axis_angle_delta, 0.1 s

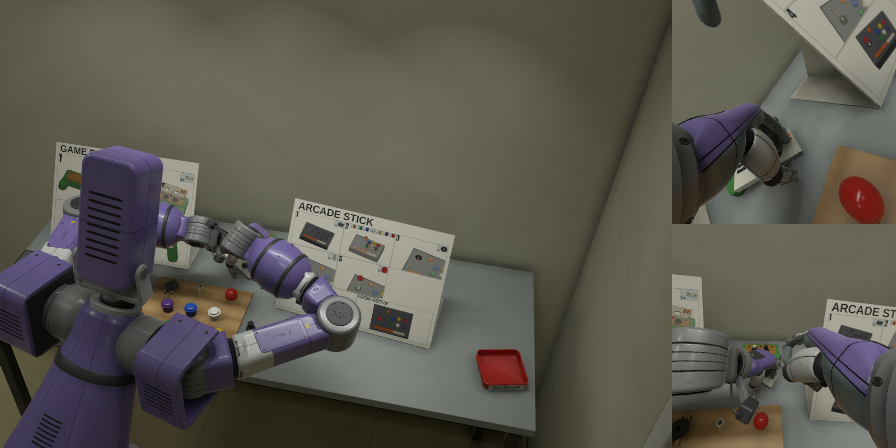R 512 -34 184, 8 44 -90, 99 -11 4, 0, tips 32 78 94, 29 110 121, 5 40 64, -10 37 59. L 592 20 28, 6 -1 -100, -92 39 -6, 37, tips 15 -19 125, 24 -74 126, 6 -69 124, -10 -40 66. Base. Camera -601 -822 1400, 70 33 -64, 46 -89 4

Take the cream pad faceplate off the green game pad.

right position: 0.0 0.0 0.0; thumb: 0.0 0.0 0.0; index: 0.0 0.0 0.1; middle: 0.0 0.0 0.0; ring: 0.0 0.0 0.0
left position: 0.1 0.1 -0.3; rotation: 0.25 0.79 0.56 0.4; gripper: 3.7; thumb: 0.0 -0.2 0.0; index: 0.0 0.2 0.0; middle: 0.1 -0.8 0.3; ring: 0.0 0.0 0.1
